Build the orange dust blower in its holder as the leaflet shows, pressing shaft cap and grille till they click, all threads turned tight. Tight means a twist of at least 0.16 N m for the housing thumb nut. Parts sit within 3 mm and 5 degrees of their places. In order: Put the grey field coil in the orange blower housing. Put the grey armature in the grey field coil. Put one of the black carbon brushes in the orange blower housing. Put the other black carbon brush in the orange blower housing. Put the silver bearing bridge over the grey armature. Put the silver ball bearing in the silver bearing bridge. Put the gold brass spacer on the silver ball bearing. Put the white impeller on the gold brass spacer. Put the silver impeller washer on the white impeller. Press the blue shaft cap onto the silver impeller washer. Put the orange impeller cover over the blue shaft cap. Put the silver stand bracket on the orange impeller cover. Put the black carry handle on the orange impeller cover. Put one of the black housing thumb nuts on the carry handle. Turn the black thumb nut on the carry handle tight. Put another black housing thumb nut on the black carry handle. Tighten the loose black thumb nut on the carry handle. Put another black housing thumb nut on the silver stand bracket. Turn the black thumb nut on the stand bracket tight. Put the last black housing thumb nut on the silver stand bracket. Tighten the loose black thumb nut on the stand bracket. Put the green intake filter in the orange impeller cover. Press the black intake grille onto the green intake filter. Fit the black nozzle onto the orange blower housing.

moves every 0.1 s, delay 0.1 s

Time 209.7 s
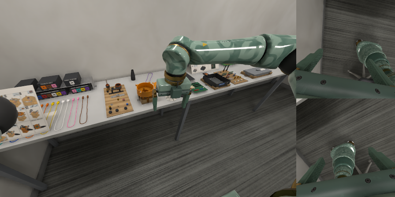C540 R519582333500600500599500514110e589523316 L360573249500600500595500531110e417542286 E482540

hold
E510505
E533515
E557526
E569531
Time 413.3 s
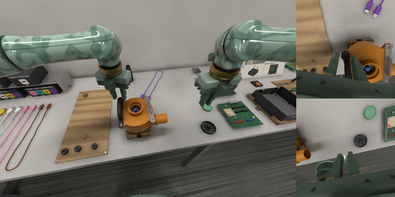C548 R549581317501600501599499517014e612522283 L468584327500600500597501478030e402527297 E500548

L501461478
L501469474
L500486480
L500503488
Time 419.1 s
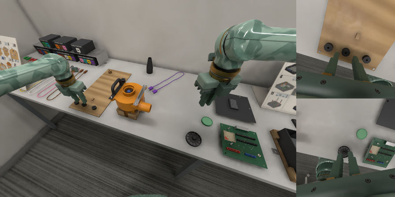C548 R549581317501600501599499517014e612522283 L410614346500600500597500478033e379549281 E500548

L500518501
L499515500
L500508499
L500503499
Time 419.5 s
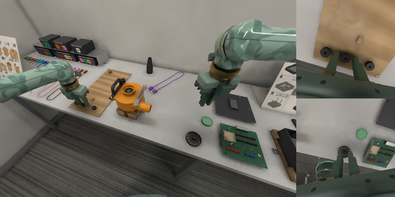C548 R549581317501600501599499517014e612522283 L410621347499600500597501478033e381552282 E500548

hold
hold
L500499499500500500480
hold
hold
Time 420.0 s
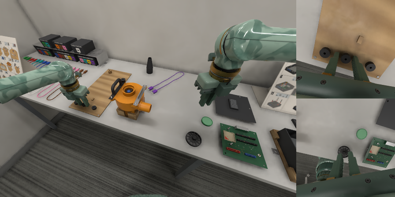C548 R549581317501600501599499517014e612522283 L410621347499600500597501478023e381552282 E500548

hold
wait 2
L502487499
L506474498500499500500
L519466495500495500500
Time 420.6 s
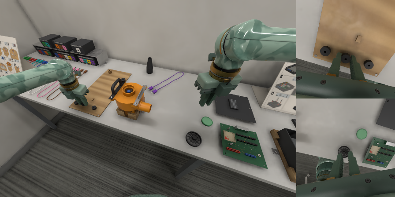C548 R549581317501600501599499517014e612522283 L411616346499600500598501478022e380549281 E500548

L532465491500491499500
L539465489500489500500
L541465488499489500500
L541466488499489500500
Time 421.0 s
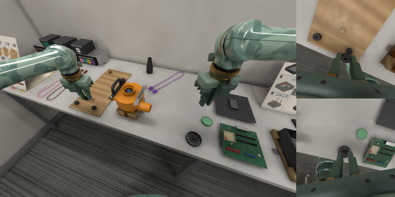C548 R549581317501600501599499517014e612522283 L426600342499600500600501493022e382542284 E500548

L541466488499489499500
L541465488499489499500
L542464488499488500500
L540466488500488500500
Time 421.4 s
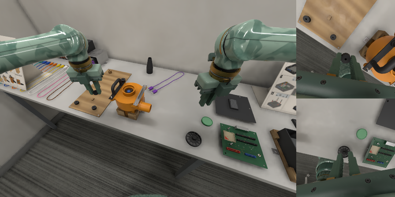C548 R549581317501600501599499517014e612522283 L444586337499600500599501510022e389531290 E500548

L538470489500490500500
L526487492500493500500
L516503496500496499500
L506507498500498499500
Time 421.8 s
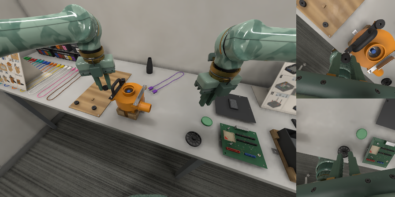C548 R549581317501600501599499517014e612522283 L456579333499600500598501521022e395525293 E500548

hold
hold
hold
L500500500
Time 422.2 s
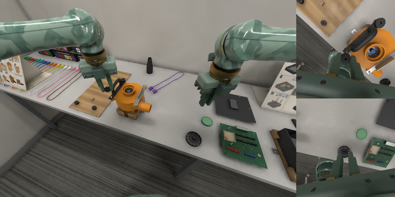C548 R549581317501600501599499517014e612522283 L456580333499600500598501522022e395525293 E500548

L501502499
L502504499
L503505499
L502505499
L502505498
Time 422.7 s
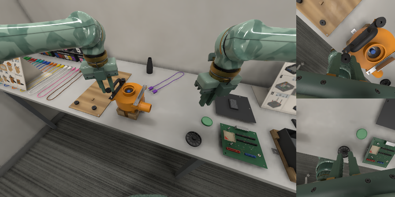C548 R549581317501600501599499517014e612522283 L457582333499600500598501522022e396526294 E500548

L501504499
L500504499
L500505500
L500505500
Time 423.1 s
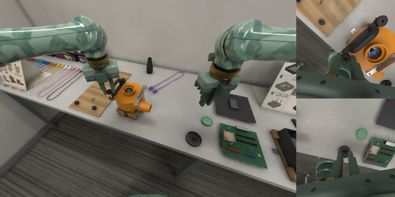C548 R549581317501600501599499517014e612522283 L457584333499600500598501522022e396528294 E500548

L500505499
L500505499
L500505499
L500504500
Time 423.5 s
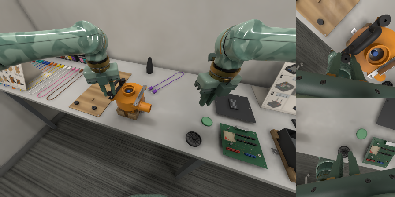C548 R549581317501600501599499517014e612522283 L457587333499600500598501522022e396529294 E500548

L500504500
L500504500
L500505499
L500504499
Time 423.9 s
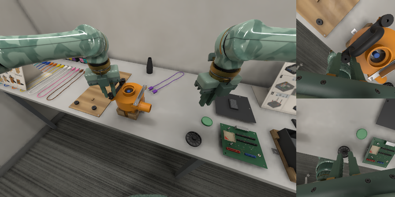C548 R549581317501600501599499517014e612522283 L457589333499600500598501522022e396530295 E500548

hold
hold
L500501499500518500500
L500501499500536500500
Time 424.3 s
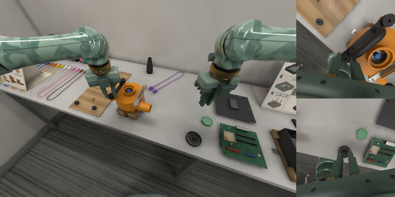C548 R549581317501600501599499517014e612522283 L457589333499600500599501512022e396531295 E500548

L500501499500543500500
L500501499500544500500
L500501499500545500500
L500501499500544500500
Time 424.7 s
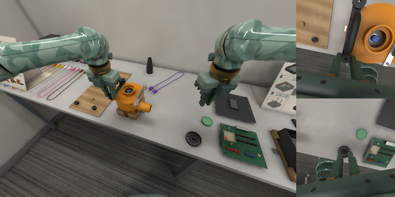C548 R549581317501600501599499517014e612522283 L457589333499600500587501450022e395536295 E500548

L500501498500544500500
L500501498500541500500
L501501499500528500500
L501501499500509500510
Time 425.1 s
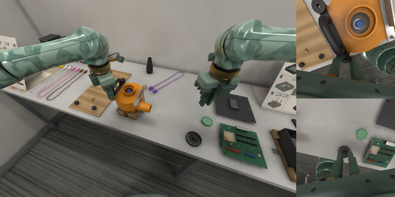C548 R549581317501600501599499517014e612522283 L457589333499600501548501412022e396540295 E500548

L500501499500482500507e500500500
L500500499500461500500
L500499499500452500500
L500499500500450500500
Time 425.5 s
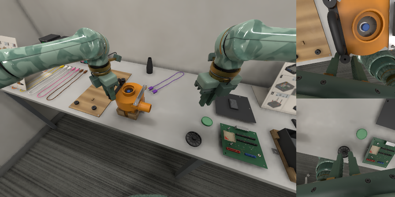C548 R549581317501600501599499517014e612522283 L457590333499600500582501443029e395537295 E500548

L500499500500449500500
L500499500500450500500
L500498500500451500500
L500498500500453500500
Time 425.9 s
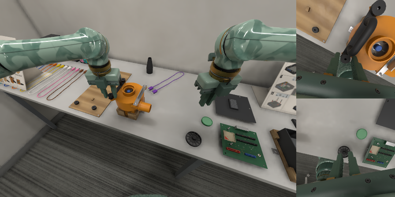C548 R549581317501600501599499517014e612522283 L457590333499600500599501514029e396531295 E500548

L500499499500470500500
L500500499500491500484
L500500499500518500500
L500500499500540500500
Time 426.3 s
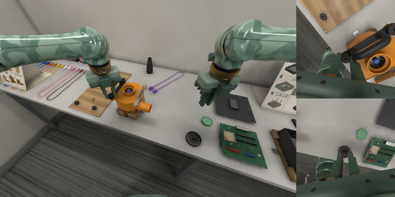C548 R549581317501600501599499517014e612522283 L457590333499600499596501529023e396529295 E500548

L500500499500549500500
L500500499500551499500e497518500
L500500499500551499500
L501500499500550500500
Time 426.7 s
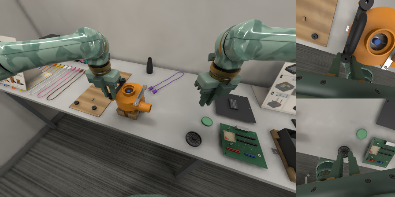C548 R549581317501600501599499517014e612522283 L457589333499600500590501457023e395536295 E500548

L501500499500550500500
L501501499500547499500
L501500499500531499500
L501500499500509500510
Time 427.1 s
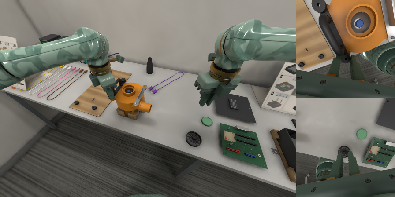C548 R549581317501600501599499517014e612522283 L457589333499600501548501412023e395540295 E500548

L501500499499482500506
L501500499500461500500e500493500
L500499500500451500500
L499500499500450500500
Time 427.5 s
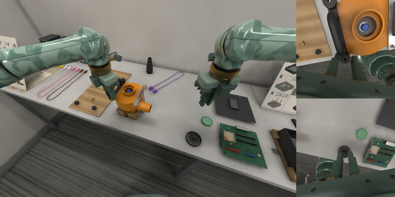C548 R549581317501600501599499517014e612522283 L457590333499600500582501443029e396537295 E500548

L500499500500450500500
L500499500500450500500
L500499500501449500500
L500499499501453500500
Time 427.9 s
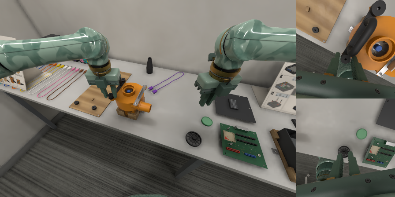C548 R549581317501600501599499517014e612522283 L457590333499600500599501514029e396531295 E500548

L500499499500470500500
L500499500500492500485
L500499500500518500500
L500500499500539500500
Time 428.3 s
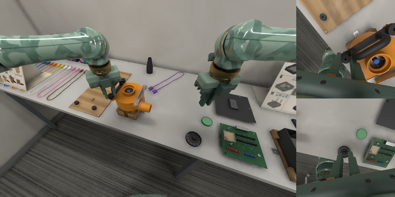C548 R549581317501600501599499517014e612522283 L457590333499600500596501529023e396529295 E500548

L500500499500548499500
L500500499500550499500
L500500499500551500500e499518501
L500500499500551500500
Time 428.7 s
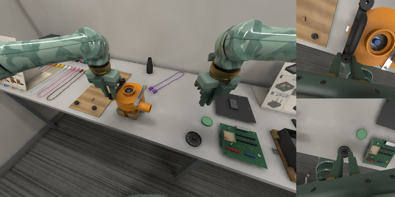C548 R549581317501600501599499517014e612522283 L457589333499600500591501458023e395536295 E500548

L501500499500551500500
L501500499500547500500
L501500499499530500500
L501500498499508500510
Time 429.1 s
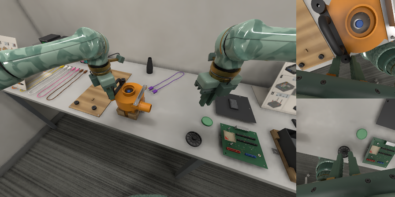C548 R549581317501600501599499517014e612522283 L457589333499600501548501412023e396541295 E500548

L501500498500482500506
L500500500500461500500
L499499500500452500500
L499499500500449500500
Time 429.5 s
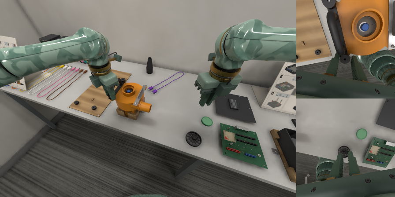C548 R549581317501600501599499517014e612522283 L457590333499600500582501442029e396537295 E500548

L500499500500449500500e500489499
L500499500500450500500
L500499499500450500500
L500499499500453500500
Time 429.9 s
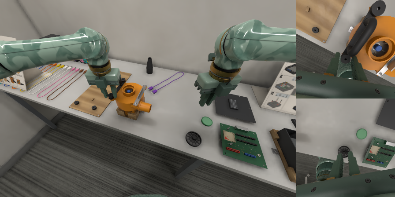C548 R549581317501600501599499517014e612522283 L457590333499600499599501514029e396531295 E500548

L500499500500469500500
L500499500500491500485
L501499499500518500500
L501500499500540500500
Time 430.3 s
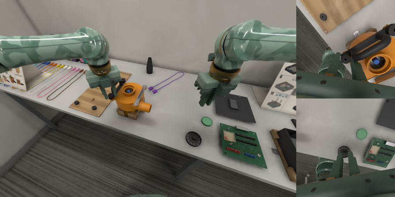C548 R549581317501600501599499517014e612522283 L457590333499600499596501529023e396530295 E500548

L500500499500549500500
L500500499500551499500
L500500499500550499500
L500500499500550500500
